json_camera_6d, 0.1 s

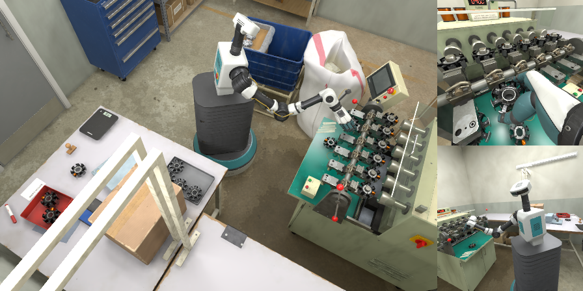R 802 -142 1865, 62 34 71, 23 79 -57, 82, tips 15 3 125, 21 101 125, 4 97 125, -12 94 121, -28 95 107. Base. Camera 2469, 0 -53 -85
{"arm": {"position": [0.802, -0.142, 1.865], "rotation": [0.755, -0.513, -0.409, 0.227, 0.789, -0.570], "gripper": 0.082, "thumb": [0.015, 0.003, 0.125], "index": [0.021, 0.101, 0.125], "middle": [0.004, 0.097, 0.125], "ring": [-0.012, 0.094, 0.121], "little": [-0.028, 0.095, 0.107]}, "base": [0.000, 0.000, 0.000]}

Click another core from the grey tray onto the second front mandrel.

{"arm": {"position": [0.761, -0.152, 1.867], "rotation": [0.755, -0.514, -0.408, 0.227, 0.789, -0.571], "gripper": 0.067, "thumb": [0.020, 0.061, 0.109], "index": [0.020, 0.070, 0.128], "middle": [0.004, 0.075, 0.123], "ring": [-0.012, 0.094, 0.121], "little": [-0.028, 0.095, 0.107]}, "base": [0.000, 0.000, 0.000]}
